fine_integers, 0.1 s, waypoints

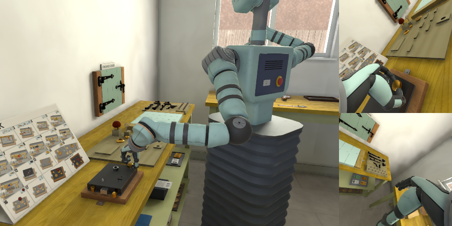R 365 -424 416, 0 0 -100, 100 0 0, 81, tips 13 -10 103, 18 89 104, 3 90 105. L 91 580 44, 3 -1 -100, -96 -26 -2, 10, tips 15 -23 90, 15 -54 92, 5 -38 53. Base. Camera -632 953 478, 77 -59 -27, -60 -80 2
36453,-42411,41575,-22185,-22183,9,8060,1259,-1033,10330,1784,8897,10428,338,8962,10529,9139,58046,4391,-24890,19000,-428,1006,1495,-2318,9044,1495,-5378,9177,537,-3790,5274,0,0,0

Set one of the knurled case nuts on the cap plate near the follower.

36507,-42427,41569,-22200,-22202,4,8060,1258,-1031,10331,1785,8896,10429,337,8961,10529,9085,58057,4126,-24751,18898,-422,0,1519,-2581,8915,1568,-4888,8999,537,-3793,5265,-14,17,1
